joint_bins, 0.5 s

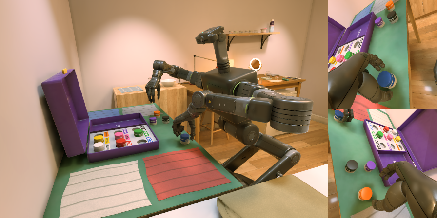R joints 127 80 -91 130 103 -67 7, 411 -242 124, 0 0 -100, 71 70 0, 61, tips 15 9 124, 24 85 125, 6 85 125, -10 40 67, -22 39 60. L joints 118 68 -100 139 88 -52 13, 381 145 38, 0 0 -100, -50 86 0, 61, tips 15 -9 124, 24 -85 125, 6 -85 125, -10 -40 66, -22 -39 60. Torso joints 130. Base. Camera 711 907 440, -28 -91 -31, -95 31 -4

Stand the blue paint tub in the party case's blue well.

128 128 128 128 128 128 128 164 128 128 128 128 128 128 128 128 128 128 128 128 128 128 128 128 128 128 128 128 128 128 91 128 116 128 128 140 128 128 140 128 128 128 128 128 128 128 128 128 128 128
